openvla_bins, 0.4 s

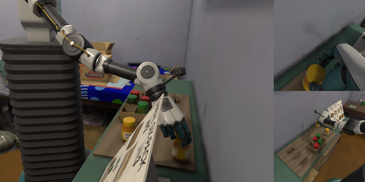R 140 143 647, 34 86 38, 21 33 -92, 39, tips 15 18 125, 24 73 125, 7 72 125, -10 40 65, -21 39 59. Base. Camera 450, 4 -93 -36

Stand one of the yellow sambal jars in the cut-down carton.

128 113 123 128 128 128 59 129 138 125 128 123 126 128 123 126 128 128 126 129 129 125 128 128 128
